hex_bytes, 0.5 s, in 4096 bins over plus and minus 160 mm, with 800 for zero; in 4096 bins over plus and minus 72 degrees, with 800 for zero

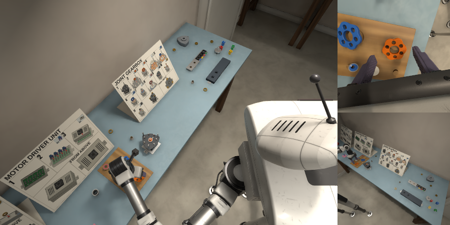R -169 1048 299, 16 98 16, 97 -12 -21, 76. Base. Camera 1968, -1 85 53, 100 1 0

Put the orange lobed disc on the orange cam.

7F87FA9E08008008004E8800800800
